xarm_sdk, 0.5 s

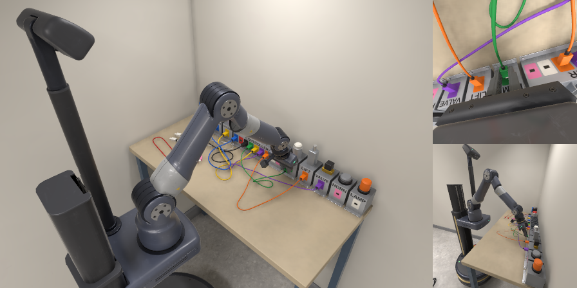R 639 -79 54, 41 2 -91, -6 100 0, 17. Base. Camera -222 -645 939, 52 61 -60, 75 -66 -3
arm.set_servo_cartesian([638.8, -79.2, 54.0, -179.8, 24.5, -176.6])
arm.set_gripper_position(130)
base.move(0.0, 0.0, 0.0)

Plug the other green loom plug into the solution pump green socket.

arm.set_servo_cartesian([653.1, -78.1, 55.0, -179.7, 25.0, -176.6])
arm.set_gripper_position(0)
base.move(-0.1, 0.0, 0.0)
